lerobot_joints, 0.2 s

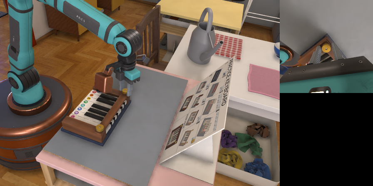R joints 3 12 93 0 75 106, 775 -33 88, 0 0 -100, 95 -32 0, 36. Camera 1153 -713 731, -32 70 -64, 88 47 8
{"j1.pos": 2.7, "j2.pos": 12.3, "j3.pos": 92.5, "j4.pos": 0.1, "j5.pos": 75.2, "j6.pos": 105.8, "grip.pos": 33}

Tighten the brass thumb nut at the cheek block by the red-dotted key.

{"j1.pos": 2.7, "j2.pos": 12.2, "j3.pos": 92.6, "j4.pos": 0.1, "j5.pos": 75.1, "j6.pos": 72.3, "grip.pos": 33}
